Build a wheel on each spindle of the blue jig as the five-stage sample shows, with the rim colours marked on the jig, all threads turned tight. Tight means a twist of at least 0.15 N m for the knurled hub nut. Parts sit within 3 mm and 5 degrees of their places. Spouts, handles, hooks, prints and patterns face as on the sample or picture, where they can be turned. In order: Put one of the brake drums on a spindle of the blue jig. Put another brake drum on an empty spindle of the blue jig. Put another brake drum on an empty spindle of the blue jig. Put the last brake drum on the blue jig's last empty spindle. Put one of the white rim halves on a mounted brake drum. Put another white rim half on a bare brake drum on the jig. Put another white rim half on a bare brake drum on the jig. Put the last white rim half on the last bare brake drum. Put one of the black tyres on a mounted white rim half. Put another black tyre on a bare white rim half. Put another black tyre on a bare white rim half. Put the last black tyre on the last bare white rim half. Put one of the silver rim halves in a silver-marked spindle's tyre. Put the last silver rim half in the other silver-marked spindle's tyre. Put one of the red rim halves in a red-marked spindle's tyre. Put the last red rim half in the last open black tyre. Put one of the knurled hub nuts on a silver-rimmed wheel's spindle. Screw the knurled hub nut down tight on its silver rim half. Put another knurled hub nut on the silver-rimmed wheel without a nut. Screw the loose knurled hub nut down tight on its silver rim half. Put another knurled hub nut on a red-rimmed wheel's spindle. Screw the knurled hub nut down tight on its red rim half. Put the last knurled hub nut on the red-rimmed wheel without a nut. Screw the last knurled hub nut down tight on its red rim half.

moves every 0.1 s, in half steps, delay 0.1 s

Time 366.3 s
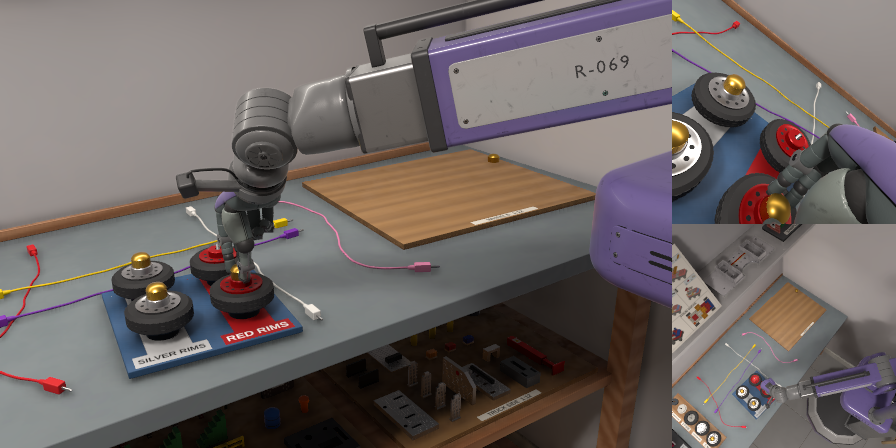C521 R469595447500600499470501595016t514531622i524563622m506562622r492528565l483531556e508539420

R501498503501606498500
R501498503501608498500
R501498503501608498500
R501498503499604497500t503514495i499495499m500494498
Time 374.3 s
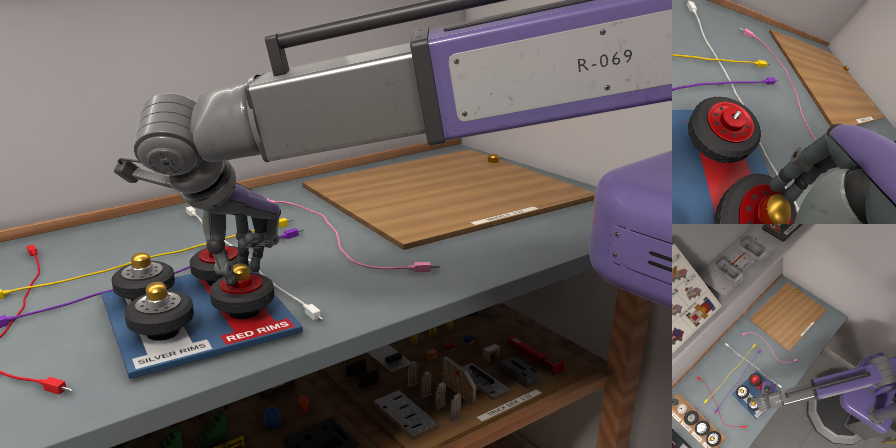C521 R469595448500600499539501592028t514526622i524569623m506569623r492530572l482531564e484540419

R503498499502422501500t501505500i500496500r500501505
R503498499501446503500i500495500m500495500
R502498501499474502500t500499500i500495500m500495500
Ri500495500m500495500
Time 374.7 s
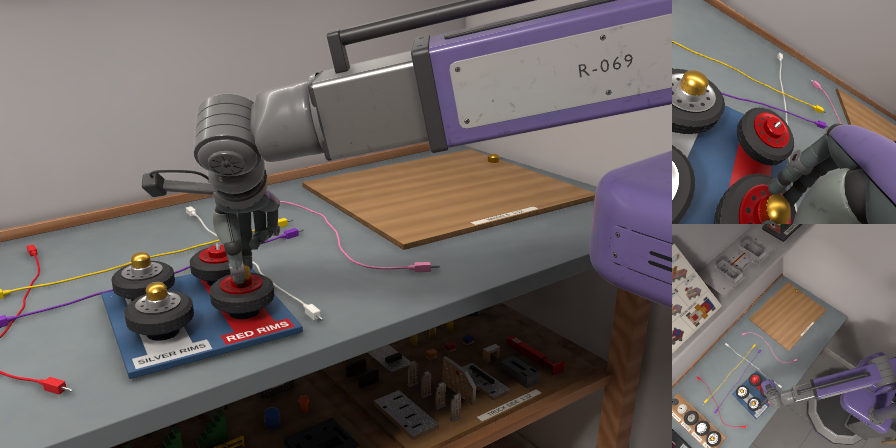C521 R469595448500600500491500600021t515529622i524565623m506564623r491531578l482533570e499539417

R502498501t501509497i499497499m500497498r500500499l501500500
R503498499502508501500t502521493i498493498m499492496r500499496l501499497
R503498499500524500500t503529488i498488496m499487493l501499496
R502498501500544500500t503527489i498487496r500499496l502499496
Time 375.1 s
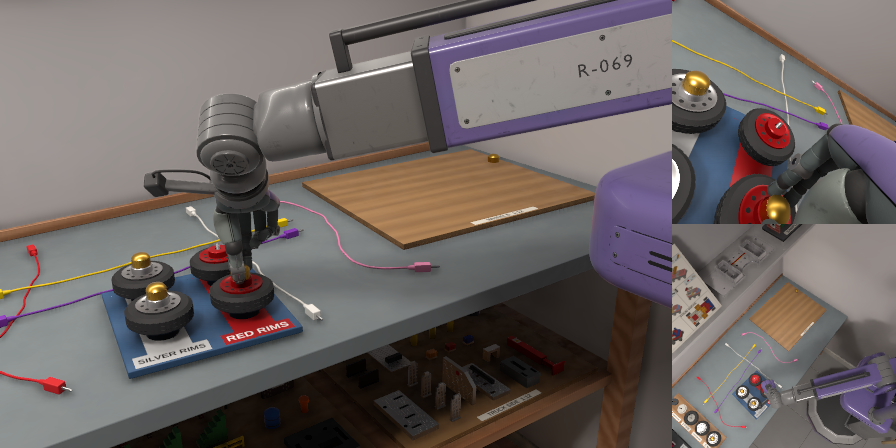C521 R469595448500600500493500600017t516530621i523562623m506563622r492531576l482532568e499539417

R502498501500562500500t501519493i498490497m500490496r500499496l502500496
R503498502500574500500t503518494i498492498r500499496l501500496
R503498502500578500500t505520493i498491498m500489496r500499496l501499496
R504496500498578499500t508522491i498490497m499487494r500499496l500499496
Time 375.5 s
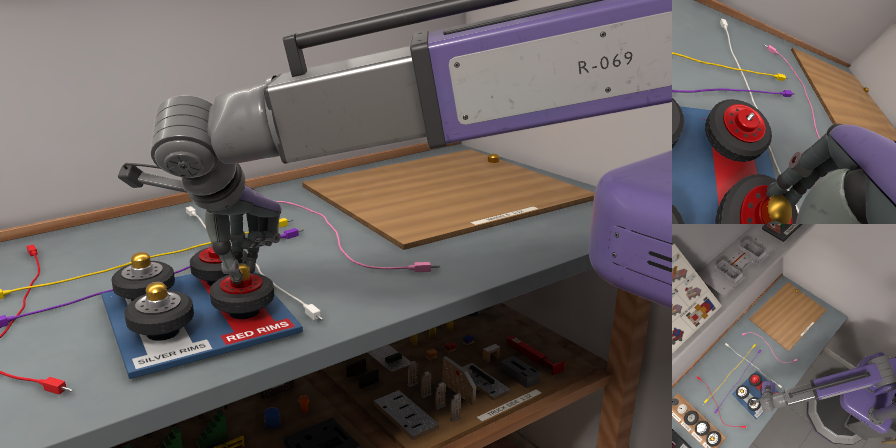C521 R469595448499600500538500592015t510531621i524560622m506563623r492530572l483531563e488540417

R506496499498578499500t511525490i498490497m499485494r500499496l501500496
R506496499498572499500t508514496i499495499m499491497r500500499l500500499
R504496498498558499500t503501500i500501500m500499500r500501502l500500502
R503496499500540500500t502499500i499500500m500502500
